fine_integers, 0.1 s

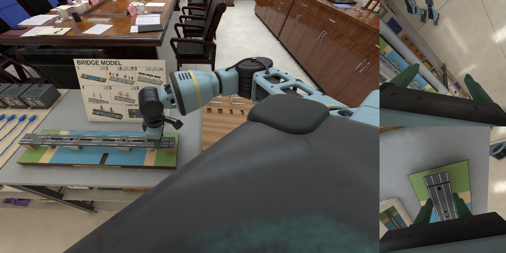R 462 -154 888, 2 2 -100, -77 64 0, 49. L 358 303 1181, 0 0 -100, 0 100 0, 110. Base. Head -38 51. Camera 124 -47 1393, 50 -39 -78, -61 -79 0
46201,-15369,88841,-13153,28189,192,4891,35793,30349,118090,-36,31416,38,11000,0,0,0,-6614,8912

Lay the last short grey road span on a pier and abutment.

46207,-15368,88805,-13151,28203,163,3894,35798,30348,118129,-37,31412,37,11000,1,4,0,-6609,8911
